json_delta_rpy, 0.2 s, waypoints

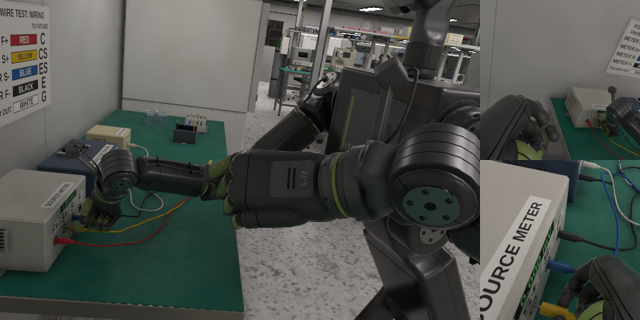R 625 -233 40, 51 7 -86, -31 -92 -25, 1, tips 17 34 106, 18 57 108, 7 45 63, -10 43 56, -22 42 51. L 419 204 334, -11 -81 -58, -98 19 -8, 14, tips 17 -27 107, 18 -67 108, 6 -44 74, -10 -40 66, -21 -39 60. Base. Camera 590 607 512, -34 -89 -31, -94 32 13

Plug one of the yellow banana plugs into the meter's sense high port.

{"right": {"position": {"x": 1.9, "y": -0.2, "z": 0.0}, "grip": 0.00, "thumb": {"thumb_x": 3.0, "thumb_y": 16.0, "thumb_z": -9.0}, "index": {"index_x": 4.0, "index_y": -15.0, "index_z": -10.0}, "middle": {"middle_x": 0.0, "middle_y": 0.1, "middle_z": 0.0}, "ring": {"ring_x": -0.1, "ring_y": 0.2, "ring_z": -0.1}, "little": {"little_x": 0.4, "little_y": -0.5, "little_z": 0.6}}, "left": {"position": {"x": 0.2, "y": 0.0, "z": 0.0}, "thumb": {"thumb_x": 0.0, "thumb_y": 0.1, "thumb_z": 0.0}, "index": {"index_x": 0.0, "index_y": -0.1, "index_z": 0.1}, "middle": {"middle_x": 0.0, "middle_y": 0.0, "middle_z": 0.1}, "ring": {"ring_x": 0.0, "ring_y": -0.1, "ring_z": 0.1}, "little": {"little_x": 0.3, "little_y": 0.0, "little_z": 0.1}}, "base": {"forward": 0.1, "left": 0.0, "turn_left": 0.0}}
